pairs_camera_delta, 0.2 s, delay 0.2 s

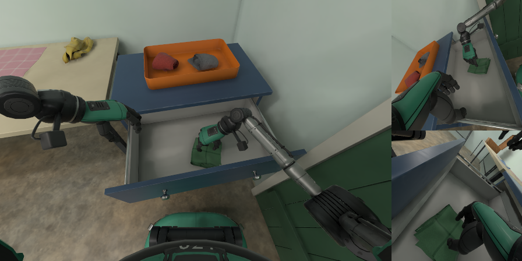R 51 80 628, 1 56 83, -99 10 -6, 29, tips 15 17 124, 15 78 126, 6 43 74, -10 40 66, -22 39 60. L -207 10 432, -1 56 83, -79 50 -34, 46, tips 15 -16 124, 21 -77 125, 4 -77 126, -13 -78 122, -28 -80 109. Base. Head 0 45. Camera 1216, 0 -55 -83

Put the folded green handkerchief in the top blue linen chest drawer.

R: position x=-12 y=-12 z=+8 rotation rx=+0.2 ry=+8.0 rz=+11.9 grip=+1 thumb thumb_x=+0 thumb_y=+0 thumb_z=+0 index index_x=+0 index_y=+0 index_z=+0 middle middle_x=+0 middle_y=+0 middle_z=+0 ring ring_x=+0 ring_y=+0 ring_z=+0 little little_x=+0 little_y=+0 little_z=+0 | L: position x=+0 y=+0 z=+0 grip=+1 thumb thumb_x=+0 thumb_y=+0 thumb_z=+0 index index_x=+0 index_y=+0 index_z=+0 middle middle_x=+0 middle_y=+0 middle_z=+0 ring ring_x=+0 ring_y=+0 ring_z=+0 little little_x=+0 little_y=+0 little_z=+0 | base forward=+0 left=+0 turn_left=+0.0
